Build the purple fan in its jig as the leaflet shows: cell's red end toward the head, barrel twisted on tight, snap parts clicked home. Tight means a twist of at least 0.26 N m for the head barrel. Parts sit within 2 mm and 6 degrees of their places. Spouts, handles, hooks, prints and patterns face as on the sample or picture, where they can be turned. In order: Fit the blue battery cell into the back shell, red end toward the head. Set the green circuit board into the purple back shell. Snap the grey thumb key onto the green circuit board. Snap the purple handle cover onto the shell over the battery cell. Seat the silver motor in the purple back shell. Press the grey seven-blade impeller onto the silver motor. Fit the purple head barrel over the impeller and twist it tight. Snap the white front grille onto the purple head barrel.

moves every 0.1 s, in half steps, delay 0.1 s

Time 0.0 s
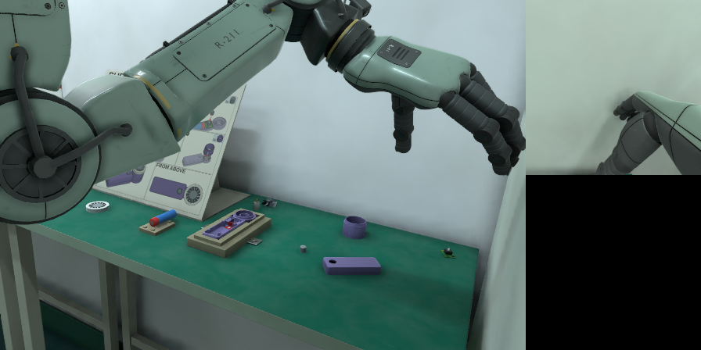C517 R561526381552583522562481424115t519487648i527625649m505626650r484626645e453522334

hold
R500506500
R500520500e500518500
R500536500e500536500
R500542500e500544500
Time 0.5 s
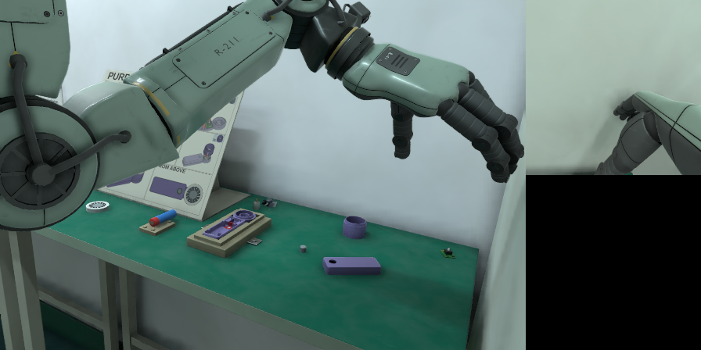C517 R561530380552583522562481424115t519487648i527625649m505626650r484626645e453524334

R500536500e502542502
R500524500e502530502
hold
hold
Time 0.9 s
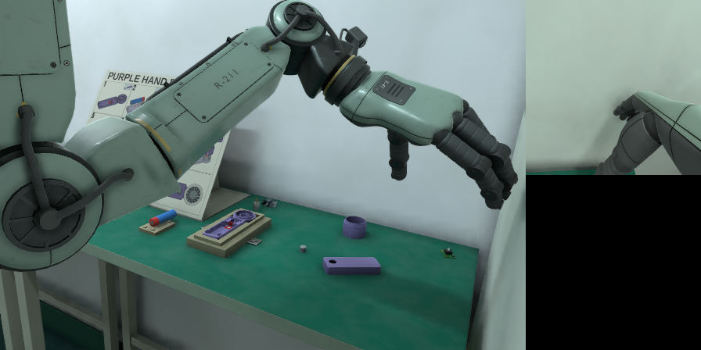C517 R561536381552582522562481424115t519487648i527625649m505626650r484626645e453533334

hold
hold
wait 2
Ri498500500m500485500r500494501
Ri495500500m500453488r500468498
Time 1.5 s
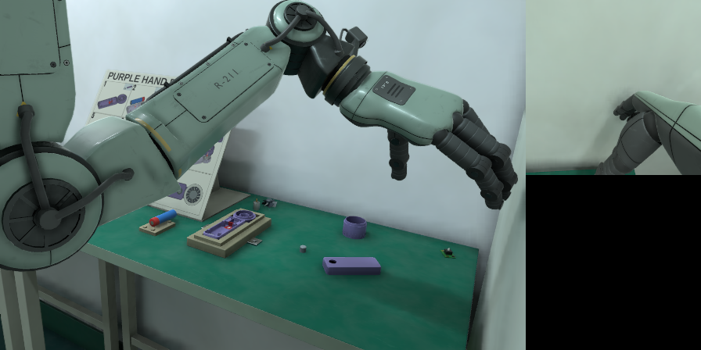C517 R561536381552583522562481424115t519487648i527625649m505625650r484626645e453532334

Ri494500499m502434460r501431472
Ri495500499m503449444r503434442
Rm503478457r505465444
Rr502492469
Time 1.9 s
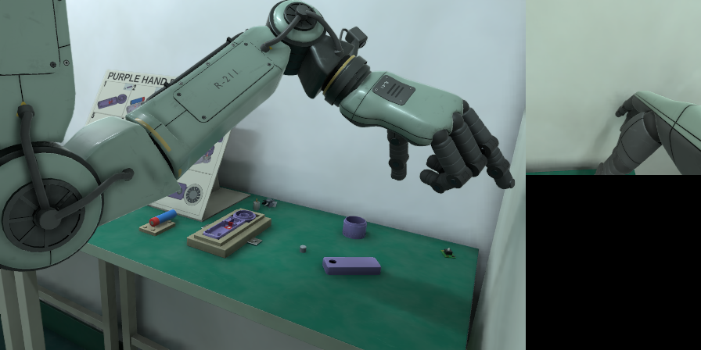C517 R561536380552583522562481424083t519487647i520625648m508554601r487550601e453532334

Rm500499494
Rr500500494
hold
hold
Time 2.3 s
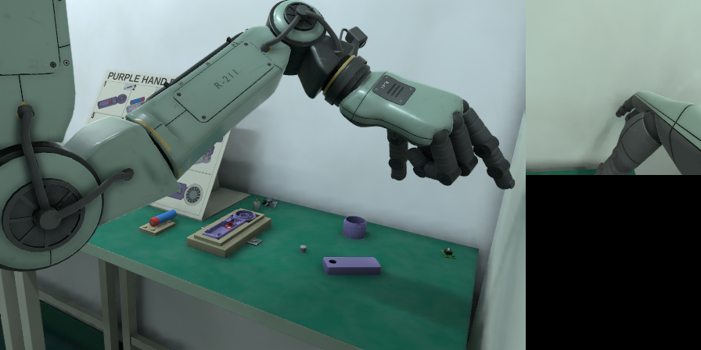C517 R561536380552583522562481424083t520487647i520625648m508552590r487548581e453532334

hold
R491502505t500502501i499492502
R482506511500498502500t500505501i500488502
R464510522501494504500t500508501i500487501
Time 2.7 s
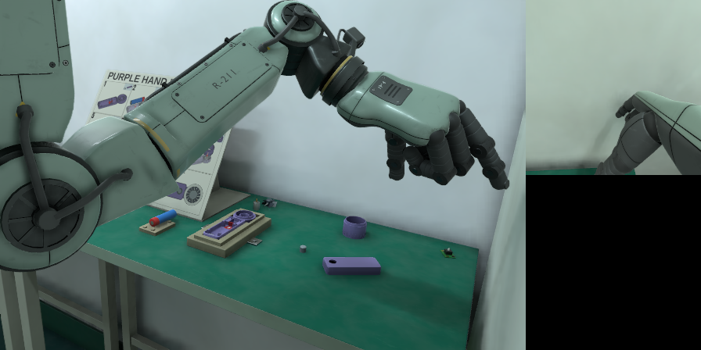C517 R560537381552583522562481424079t520488648i519620649m508552589r487549580e453532334

R448516532501492504500t500510501i500489500
R432522542501492506500t500509500i500490500
R421524550501490508500t500506500i500490495
R416526553502488511500t500504498i500489489
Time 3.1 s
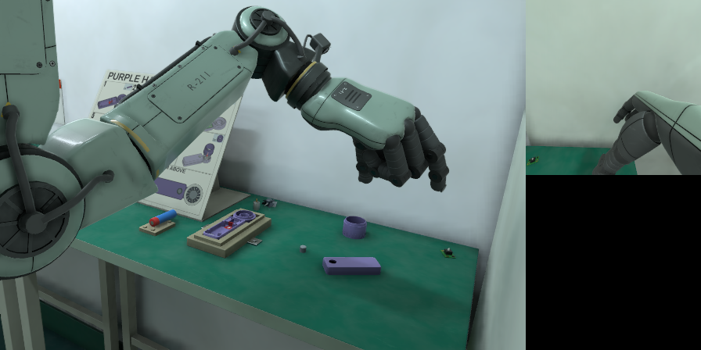C517 R547540389548584525567484428059t520501651i520604650m508552589r487549580e450532331

R414528555502488511500t499504498i501490485
R414530555501488508500t500507500i502492486
R414530553501488508500t500508500i502492492
R416530553500490510500t500509495i501496497
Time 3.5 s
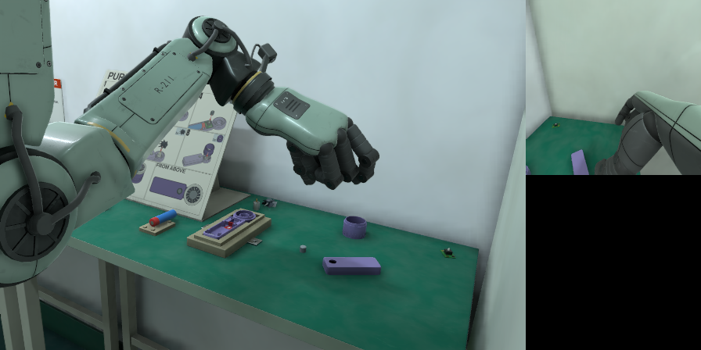C517 R528547401541587529574488434045t519507649i522589632m508552589r487549580e450532326

R416532553500490510500t501511486i501497499
R414534555500490510500t502511481i500497500
R414534555500490510500t502510486
R416534555501490508500t501507495i500499500
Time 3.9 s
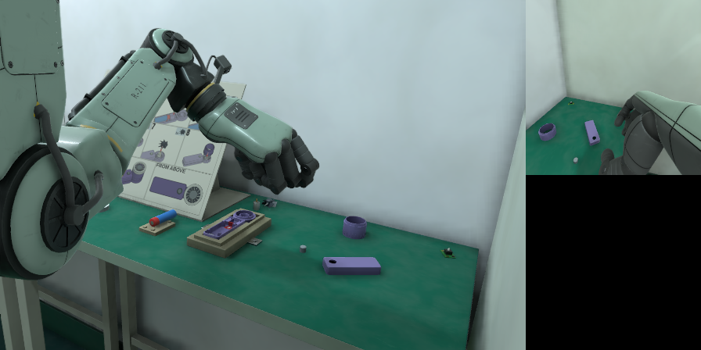C517 R509554413534589532579492439028t521522632i522585631m508552589r487549580e453532328

R416534555501492508500t500504502i501494498m500500499r500500499
R416536555501492508500t500497500i500500499m500501500r499500500
R414538553501492506500t500499498i500501500r500500501
R416538553499494506500t500501497m500500501r500500501
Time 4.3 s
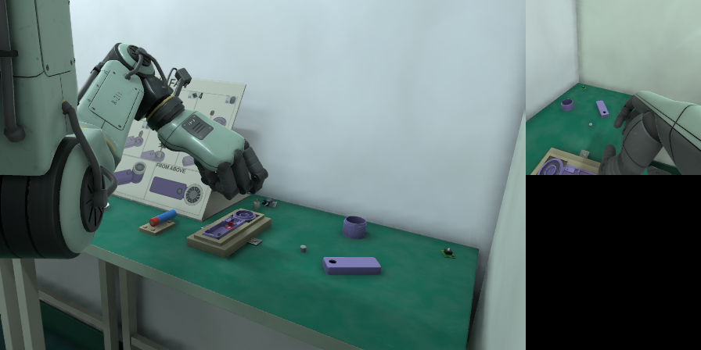C517 R490562424528590534582495443024t522525631i523582629m508553589r486549579e454532335

R416540553499496506500i500501501
R416540555501496506500t500503499i500497500r500500499
R416540553499494506500t501510498i501490497m500500497r500500497
R418540553t501500500i500501500m500500499r500499500
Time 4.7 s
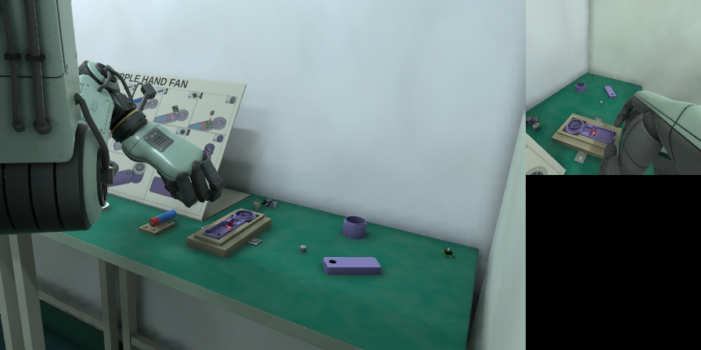C517 R472570436525590535584497446020t522528628i523582630m508552590r487549579e452532346

R421540552499496504500t500499501m500500501r500500501
R432538546501496504500
R445534538501496506500m500500501
R469526525
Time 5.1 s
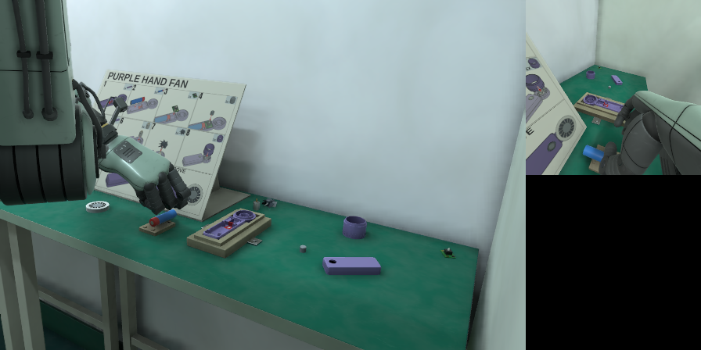C517 R456579446523591535585498448020t522529629i523584630m508552590r487548580e446530358

R491520515499496504500
R501510506
hold
hold
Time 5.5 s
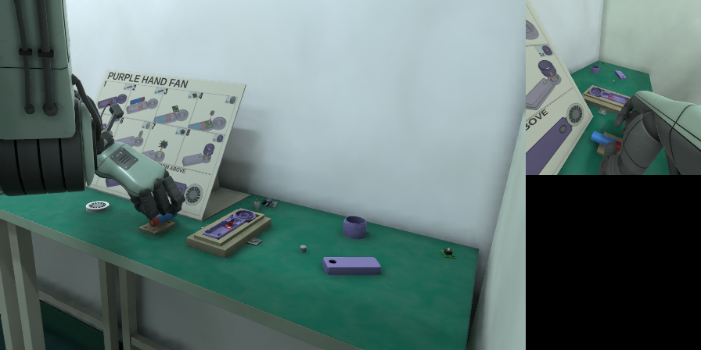C517 R453583449521591535586500450020t522529629i523584630m508552590r487549580e444528361

hold
hold
R502508502t500504500i500497500
R505514507t500505500i500495500
R507520509
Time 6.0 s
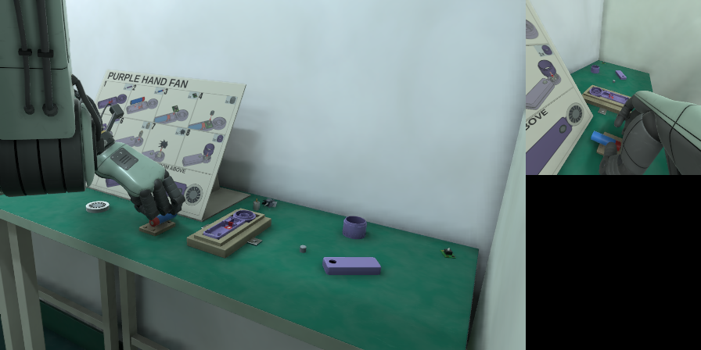C517 R453583449520591535586500450019t522530629i523583630m508552590r487549580e444528361

R506524511i500495500
R507522509t500501500i501495500
R505514507t500501500i501495500
R502506502t500503500i501495500
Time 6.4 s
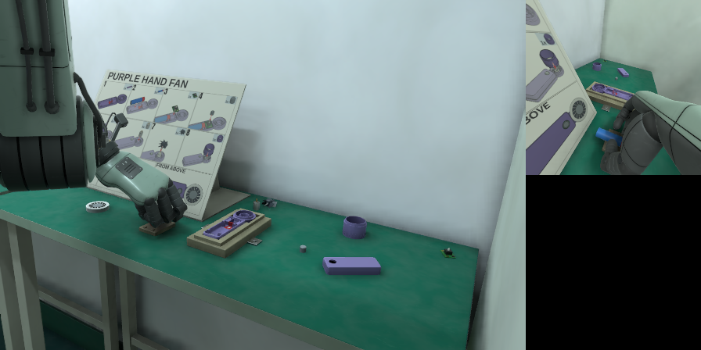C517 R455588451520591535586500450011t522534629i523577630m508552590r487549580e444528363

R500502500t500504500i500495500
Ri500495500
Rt500503500i500495500
Rt500503500i501495500
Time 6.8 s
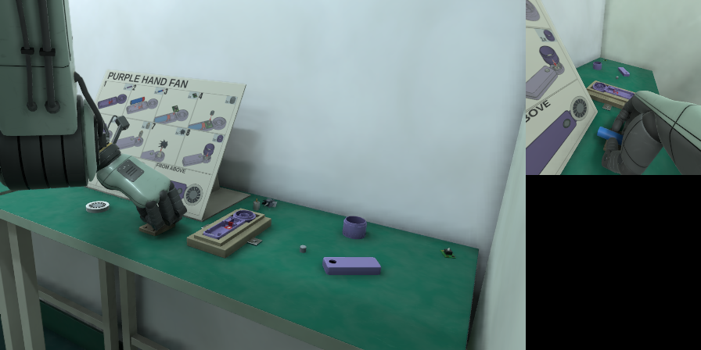C517 R455589452520591535586500450005t522538629i524570631m508552590r487549580e444528364

Rt500500499i500499499
Rt501502497i501497497m500500497r500500498
Rt501505497i501494496m500499496r500500496
R500498502t500506497m500500496
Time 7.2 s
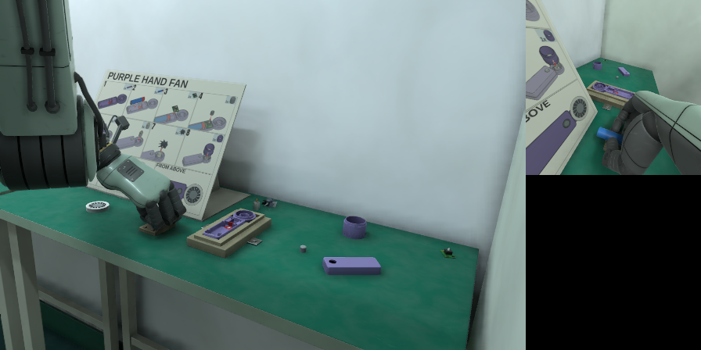C517 R455589452520591535586500450004t522538628i524569631m508552589r487549579e444528364

R500488500t500505499i501494498m500500496r500500496
R502480498500498500500t500503499i501496499m500500496r500500497
R505478497500486500500m500500496r500500497
R509480495500472500500t500504499m500500496r500501497
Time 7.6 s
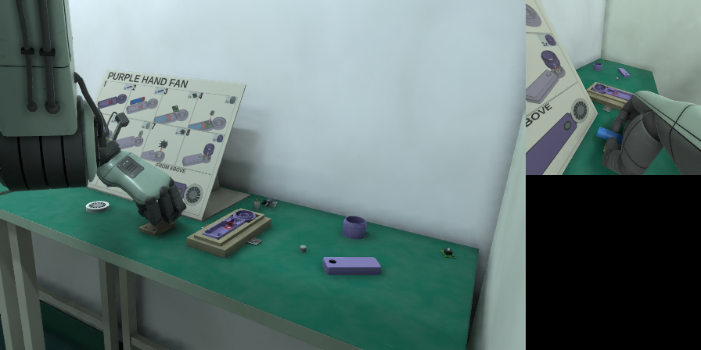C517 R455587452520591535587500450004t523538629i525568631m508552583r487549574e444528363

R511486494500466500500r500501497
R511490494500464498500i500496498m500501498r500501498
R511494494500462498500t500505498i500495497m500501498r500501498
R511496494502462500500i501495497m500501498r500501498
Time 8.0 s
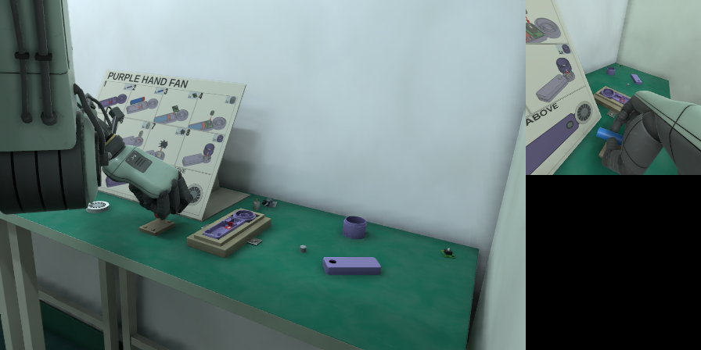C517 R457583451511592539596500472004t522538629i525569631m508553579r487550571e448531353

R511496496502464500500t500506497i501494496m500501498r500501498
R511496496500464500500t500507497i501493496r500501498
R511496494500462500500t501508497m500500499
R511496494502462500500m500500499
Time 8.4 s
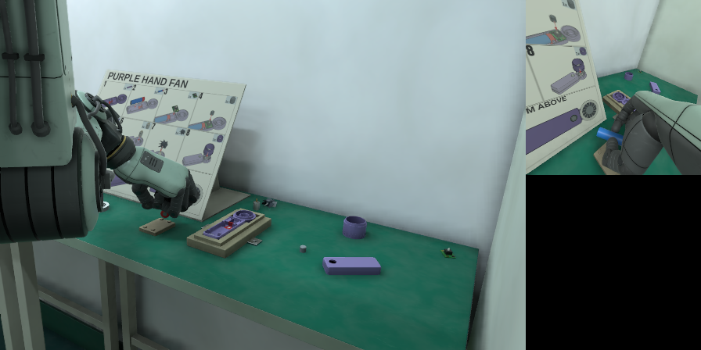C517 R458583450500592540600500501004t522538629i524569631m508554577r486551568e453532341

R511496496502464500500
R511496496502464500500
R511496496502464500500
R511498496500464500500
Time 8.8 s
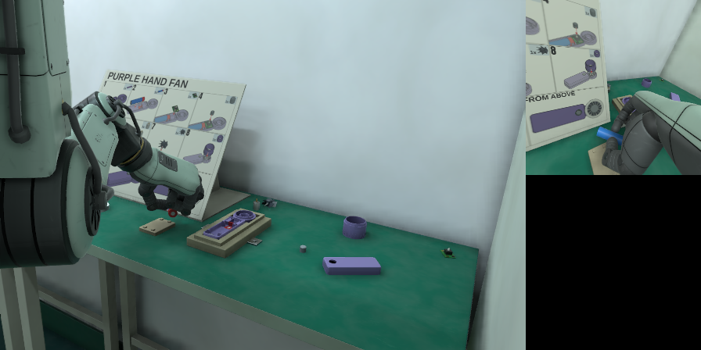C517 R460582449488591539596500529004t523538629i524569631m508554576r486551567e455532330

R511498496500464500500
R511496496502462500500
R511496498502462500500
R511496498500464498500
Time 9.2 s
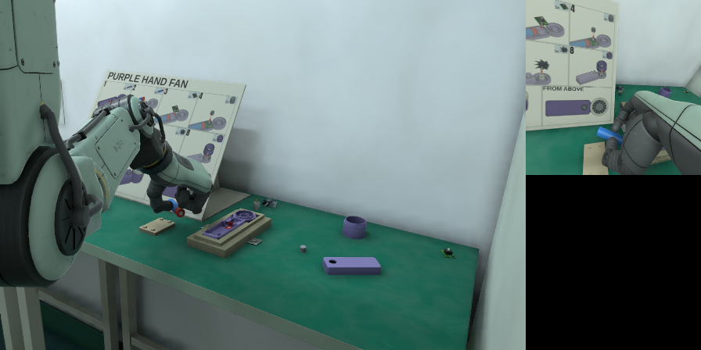C517 R462581448477591534584501555004t523538629i524569631m508554576r486551567e455532323

R511496496500464498500
R513496496500462500500
R512496498500462500500
R511496498500464500500
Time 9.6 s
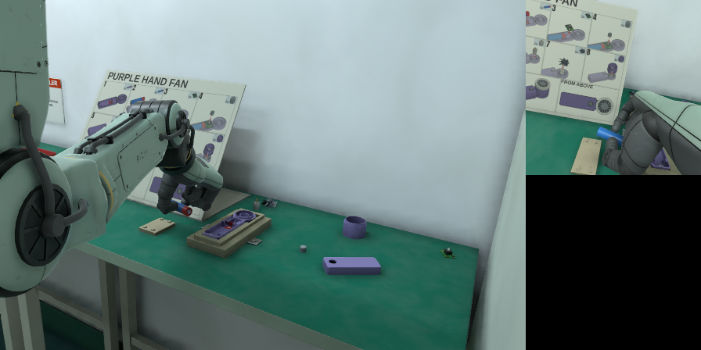C517 R464580447469591526565500576004t523538629i524569631m508554576r486551567e452531321

R511498498500464500500
R511498498500462500500
R511496498500462500500
R513496496500462500500
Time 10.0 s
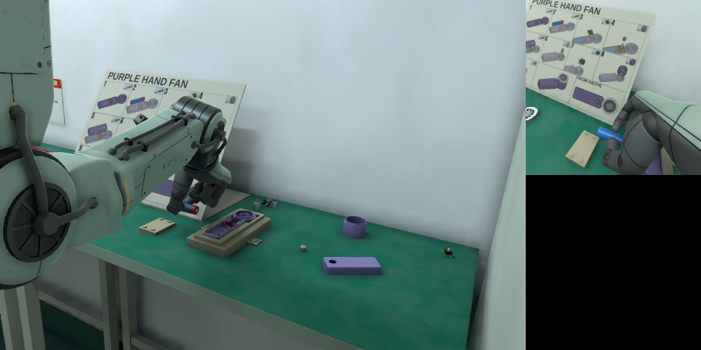C517 R466580446463591517541500591004t523538629i524569631m508554576r486551567e451532326

R513496496500462500500
R512496498500464500500
R511496498500464500500
R513498496498462500500
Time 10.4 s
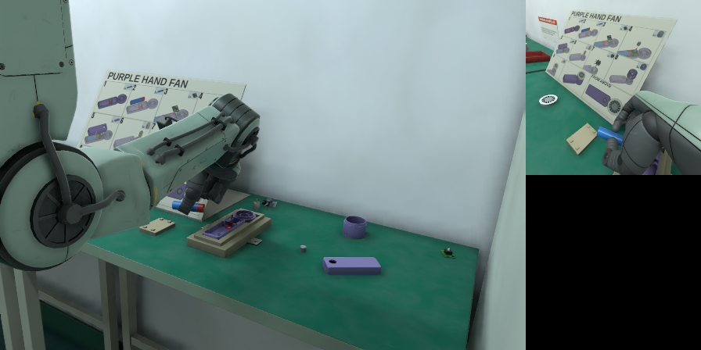C517 R469579445460591506514500599004t523538629i524569631m508554576r486551567e454532334

R513498496498462500500
R513496496500464500500t500507497i502492495
R513496496500464500500
R515496496498462500500
